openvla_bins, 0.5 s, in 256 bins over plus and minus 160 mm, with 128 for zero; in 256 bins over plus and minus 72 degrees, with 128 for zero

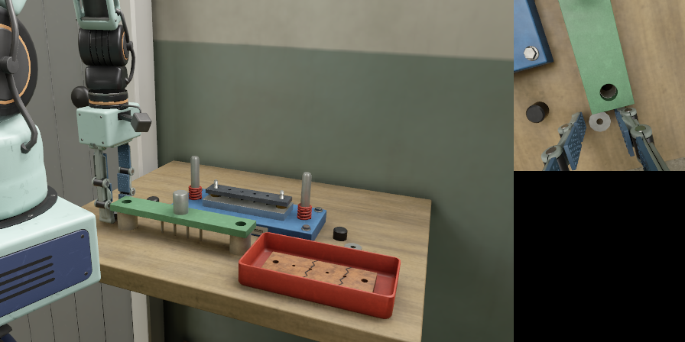R -254 62 834, -3 95 32, -36 29 -89, 42. Base. Camera 355, 3 -95 -31

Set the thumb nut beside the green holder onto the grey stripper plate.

128 128 128 128 127 128 0 128 128 128
